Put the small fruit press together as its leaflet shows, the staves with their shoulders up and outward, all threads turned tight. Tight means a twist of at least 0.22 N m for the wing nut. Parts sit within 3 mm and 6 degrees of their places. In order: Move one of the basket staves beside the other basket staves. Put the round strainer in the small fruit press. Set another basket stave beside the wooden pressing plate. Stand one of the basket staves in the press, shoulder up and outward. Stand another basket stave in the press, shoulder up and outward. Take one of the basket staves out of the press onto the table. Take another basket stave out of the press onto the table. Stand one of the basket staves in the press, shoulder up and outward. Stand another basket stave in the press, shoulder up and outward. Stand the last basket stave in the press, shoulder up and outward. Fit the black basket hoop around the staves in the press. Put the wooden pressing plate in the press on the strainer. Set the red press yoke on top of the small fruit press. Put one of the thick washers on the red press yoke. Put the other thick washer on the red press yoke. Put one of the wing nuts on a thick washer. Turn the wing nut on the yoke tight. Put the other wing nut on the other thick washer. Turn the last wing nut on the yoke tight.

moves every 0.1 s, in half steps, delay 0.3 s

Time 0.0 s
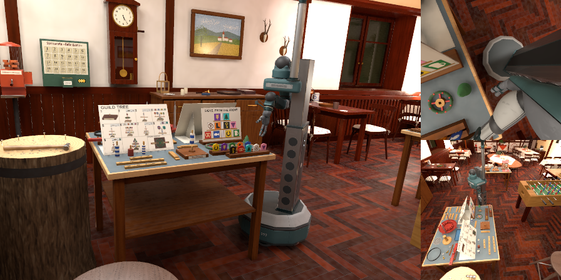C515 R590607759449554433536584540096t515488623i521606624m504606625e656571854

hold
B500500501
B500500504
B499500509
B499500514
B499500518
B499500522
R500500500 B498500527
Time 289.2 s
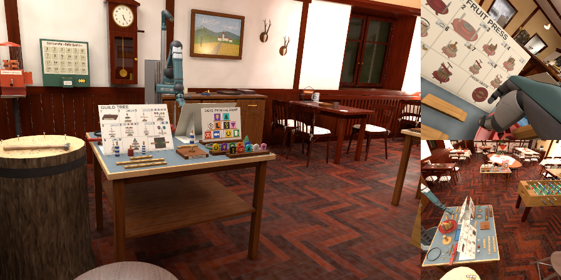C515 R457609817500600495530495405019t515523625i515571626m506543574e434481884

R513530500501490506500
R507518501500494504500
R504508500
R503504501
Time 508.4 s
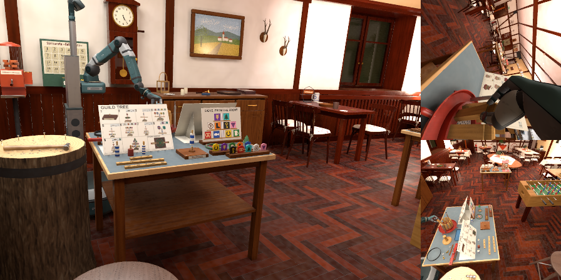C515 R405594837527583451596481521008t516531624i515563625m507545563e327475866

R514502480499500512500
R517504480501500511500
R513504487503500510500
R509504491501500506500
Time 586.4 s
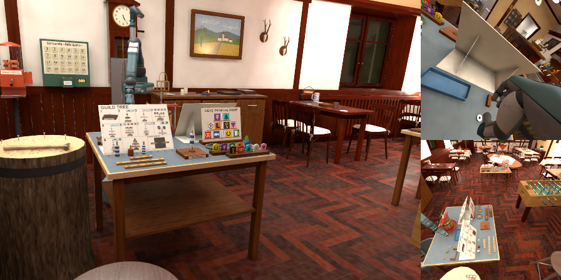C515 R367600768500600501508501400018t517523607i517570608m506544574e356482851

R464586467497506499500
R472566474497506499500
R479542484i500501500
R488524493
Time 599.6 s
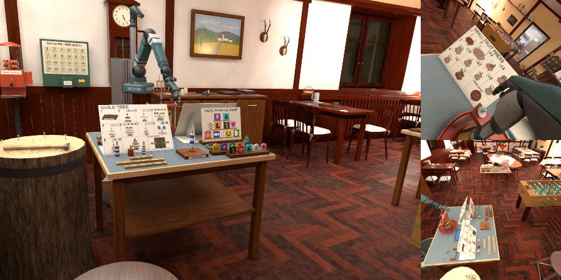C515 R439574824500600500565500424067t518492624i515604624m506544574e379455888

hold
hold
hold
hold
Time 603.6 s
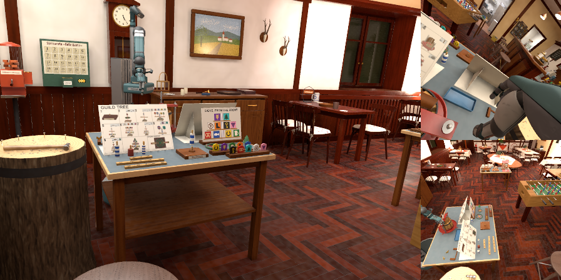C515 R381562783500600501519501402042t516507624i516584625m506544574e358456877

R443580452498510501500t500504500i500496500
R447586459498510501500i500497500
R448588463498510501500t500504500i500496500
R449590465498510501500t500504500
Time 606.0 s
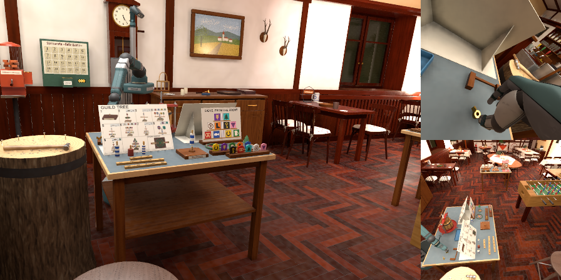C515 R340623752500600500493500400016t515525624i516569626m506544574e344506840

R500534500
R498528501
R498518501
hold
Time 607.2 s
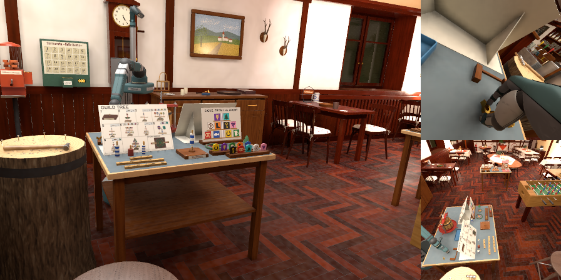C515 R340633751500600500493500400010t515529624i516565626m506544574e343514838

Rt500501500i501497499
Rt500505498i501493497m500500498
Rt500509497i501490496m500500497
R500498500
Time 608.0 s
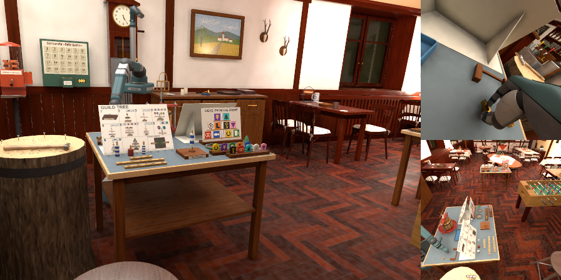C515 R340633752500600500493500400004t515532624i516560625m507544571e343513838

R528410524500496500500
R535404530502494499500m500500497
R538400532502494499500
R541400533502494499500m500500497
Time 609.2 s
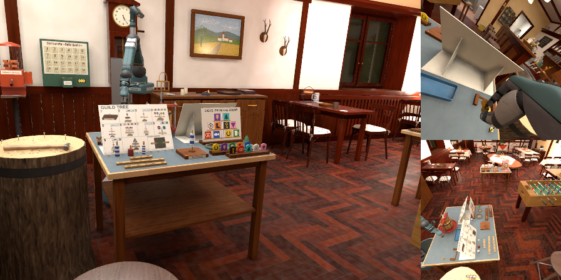C515 R363579772500600499506499400005t516532624i516560625m507545563e354464866

R582476576502482499500
R575480575502482499500
R559484560502486499500
R541490542502490499500
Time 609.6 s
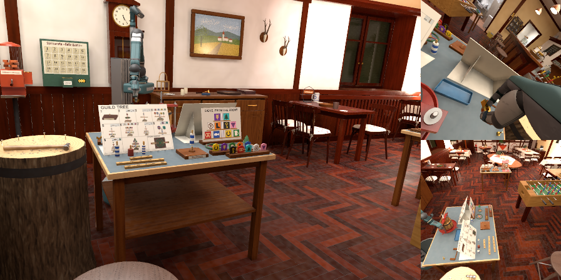C515 R379571787500600499519499402005t516532624i516560625m507545563e359456878

R526494525502494499500
R515496513500496500500
R508500507
R505500502
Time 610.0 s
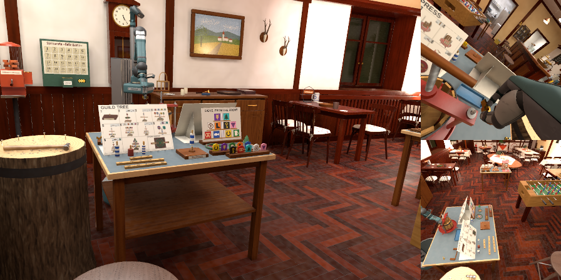C515 R389568798500600500527500404005t516532624i516560625m507545563e361452885

hold
hold
hold
R501510502
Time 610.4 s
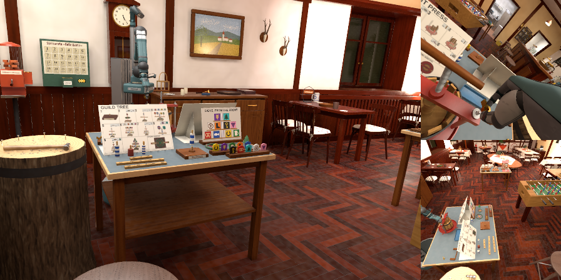C515 R390568800500600500529500404005t516532624i516560625m507545563e361452885

R503518501
R502520499
R502516499
R502510499
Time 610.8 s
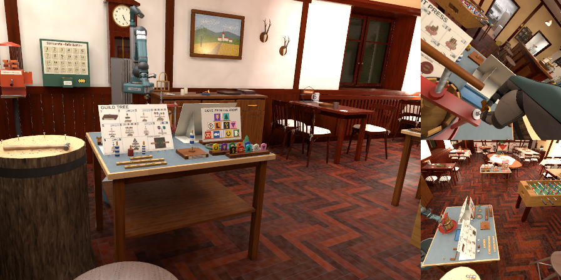C515 R391569800500600500529500404005t516532624i516560625m507545563e362453884

hold
R500500500
hold
hold
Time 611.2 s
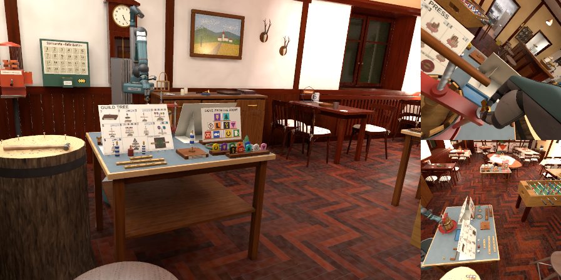C515 R391572799500600500529500404005t516532624i516560625m507545563e362454882

R500500500
R498502501
R497504499
hold
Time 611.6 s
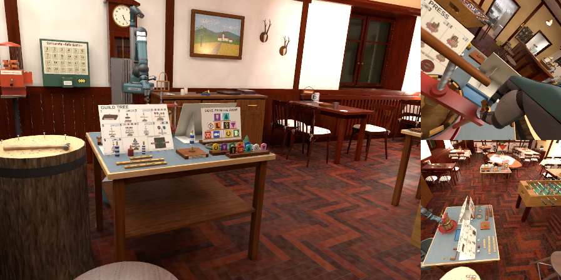C515 R391572799500600500529500404005t516532624i516560625m507545563e362454882

R503502496
Rt500509497
R504500500
R504502503500498500500
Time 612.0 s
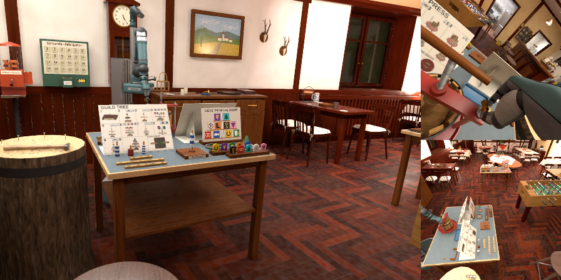C515 R391573799500600500529500404005t516532624i516560625m507545563e362454881

R502502504
R500502504500500500500
R497502504
R496504500
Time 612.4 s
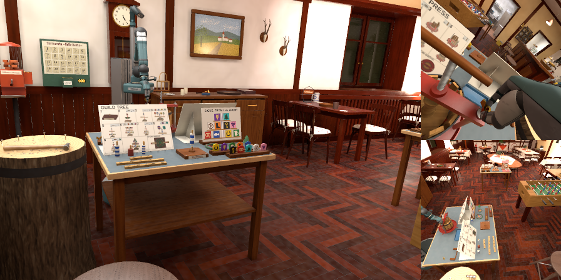C515 R391573799500600500529500404005t516533624i516560625m507545563e362454882

hold
R501504497
R502504499
R502504499
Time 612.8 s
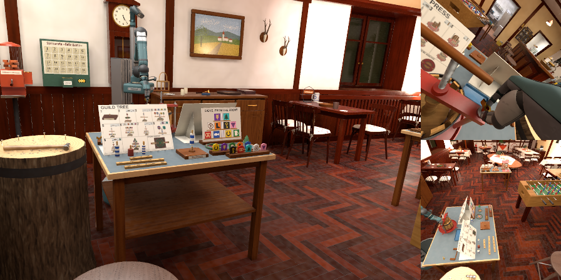C515 R391574800500600500529500404005t516533624i516560625m507545563e362454881

R500506500
R500506500
hold
hold
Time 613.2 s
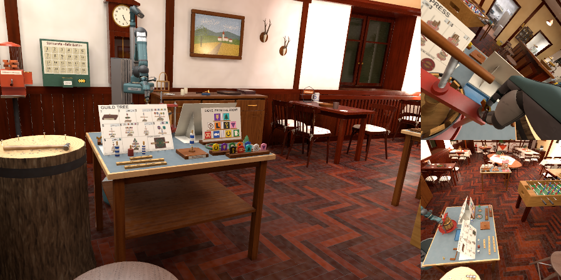C515 R391575800500600500529500404005t515533624i516560625m507545563e363455880

R502500499t501507498i501494498
Rt500502500i500498500
Rt500499500i500501500
Rt500497500i500503500
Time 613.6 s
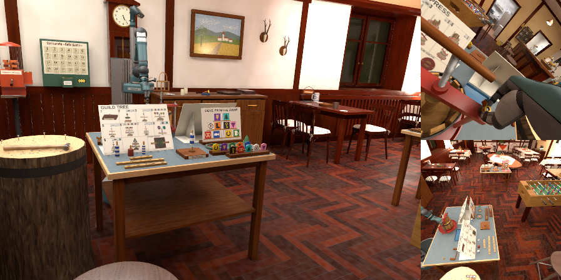C515 R391575800500600500529500404005t515533624i516560625m507545563e363455880

Rt500495500i500505500
Rt501490500i500511500m500499505
Rm500499504
Rt500494500m500499509
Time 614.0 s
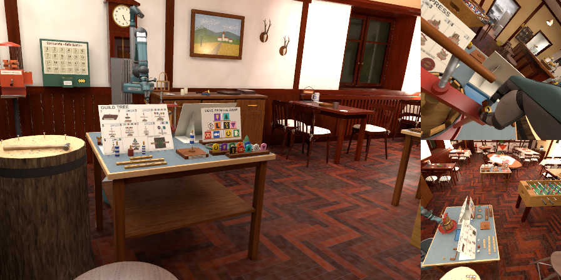C515 R391575799500600500529500404008t515530624i516562625m507545563e363455880

Rt500498500m499499507
Rm499500506
Rm500500503
R499494503501506497500
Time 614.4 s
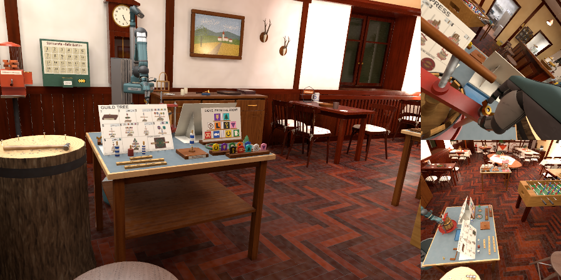C515 R391575799500600500529500404021t515521624i516572625m507543569e363455880

R499488507503510492500m500500501
R499486507503512492500
R501488506501510493500
hold
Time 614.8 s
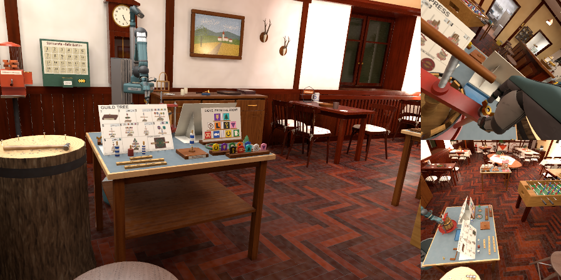C515 R391574800502600500527500404022t515521624i516572625m507543573e362454881

hold
hold
R481500503500504500500
R466500508500508500500
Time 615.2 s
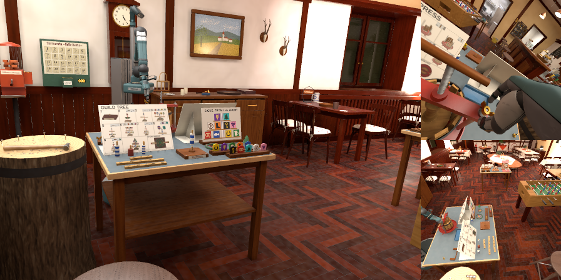C515 R391572801506600501521500402022t515521624i516572625m506543574e362453883

R466500521
R475500535501504502500
R494500541501500502500
R511500541500496500500
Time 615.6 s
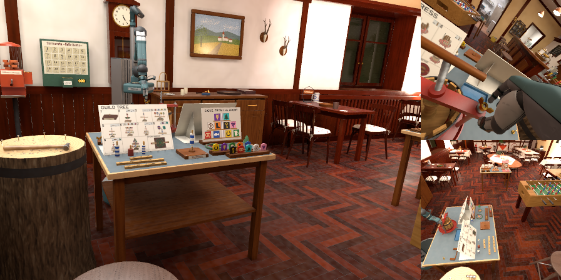C515 R387573802506600501518500402022t515521624i516572625m506543574e360452884

R528500529500492500500i500496500
R540500514501490502500i500495500
R544500494501490502500
R539502476500494500500i500497500
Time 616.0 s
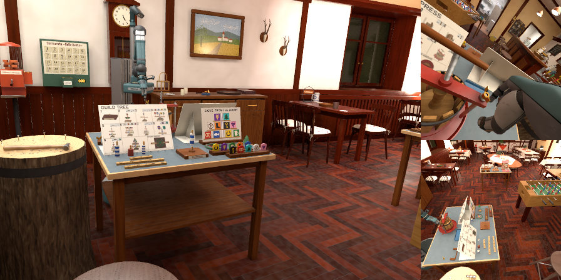C515 R386573810506600501519500402023t515521624i515575625m506543574e360450889

R523502462
R507502456500502500500
R488500461500506500500i500503500
R471500472500508500500i500504501
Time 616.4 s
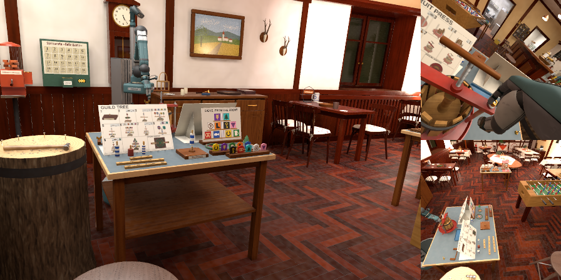C515 R394573808506600501525500403020t515521624i515569625m506543574e362452886

R459500489500510500500i500505501
R458500510500508500500i500505501
R462500528500506500500i499504500
R477500540
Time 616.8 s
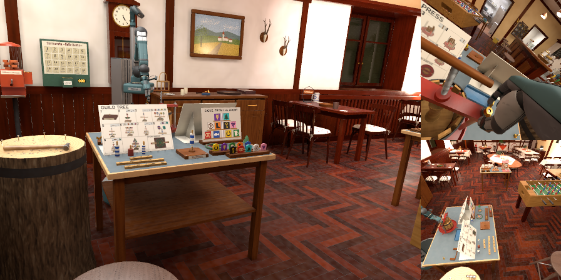C515 R391573801506600501520500402020t515521624i516570625m506543574e361453883

R497502544500498500500i499498499
R517500539500494500500i500495499
R533500526501490502500i500493499
R544500507500490500500i501493499
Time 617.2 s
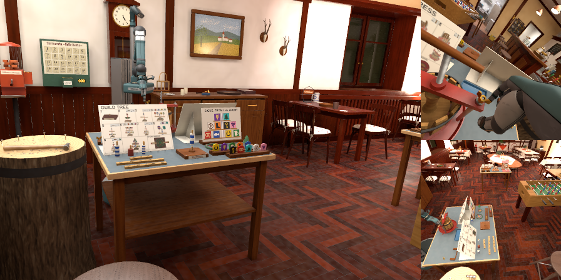C515 R385573807506600501517500401024t515521624i515578626m506543574e359451887

R542500486500492500500i501494500
R536502469500494500500
R518502460500498500500
R501502457500504500500
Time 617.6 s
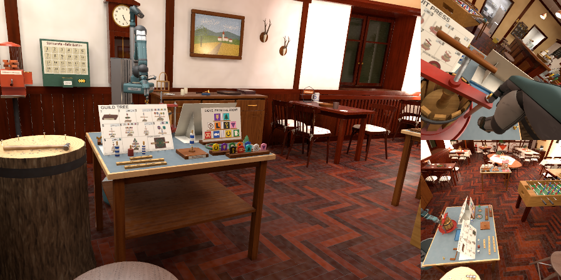C515 R391573811506600501523500403021t515521624i514571625m506543574e361451888

R481502465500508500500i500504501
R464500477500510500500i500505501
R458500496500508500500i500505500
R459500516500508500500i499505500
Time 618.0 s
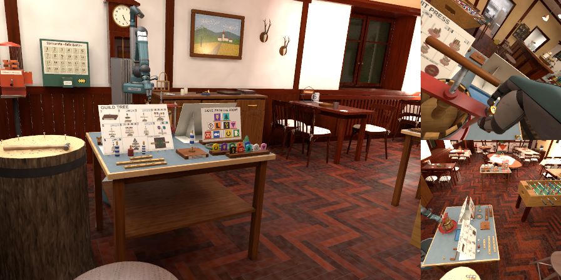C515 R394573803506600502523500403019t515521624i516567625m506543574e363454883

R468500534
R484500544
R503500543500496500500
R522500536501492502500i500495500
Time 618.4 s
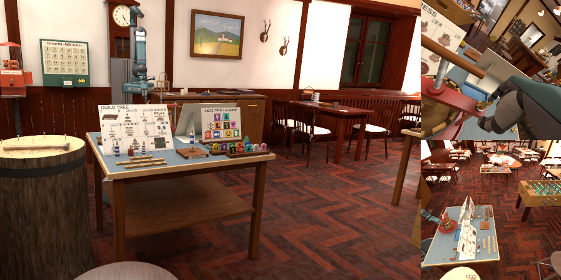C515 R386573803506600501517500401023t515521624i516575626m506543574e360452885

R538502519501490502500i500494499
R545500500500490500500i501493499
R541500480500492500500i501494499
R531502464i501497500
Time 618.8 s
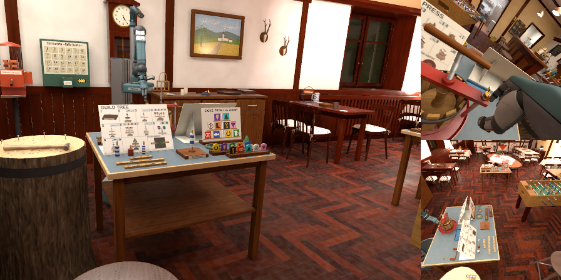C515 R387573811506600501521500402024t515521624i514576626m506543574e360450888

R513502458500500500500
R493502459500504500500i500503501
R473500469500508500500
R463500483500510500500i500505501
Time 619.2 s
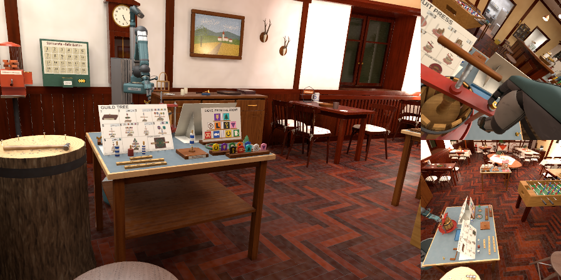C515 R394573806506600502525500403019t515521624i515567624m506543574e363453884

R460500504500510500500i500505501
R460500522500508500500i499505501
R473500536
R494500541500498500500
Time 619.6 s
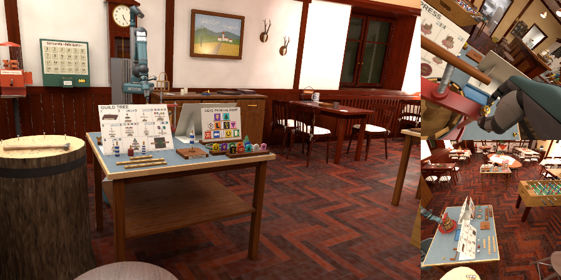C515 R389573801506600502519500402021t515521624i516571625m506543574e361453883

R513502536500494500500i499496499
R525502528500492500500i500494499
R521502516i501493499
Ri501493499
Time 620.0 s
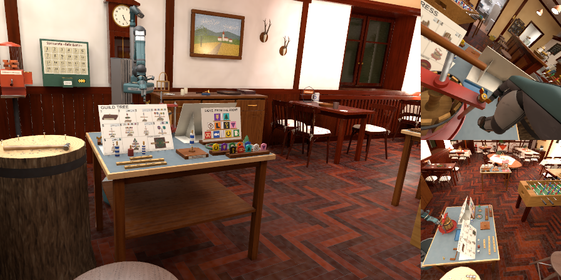C515 R385573808506600501518500402024t515521624i515578626m506543574e360451887

hold
Ri501496500
R504498500i501497500
R513498500500496500500
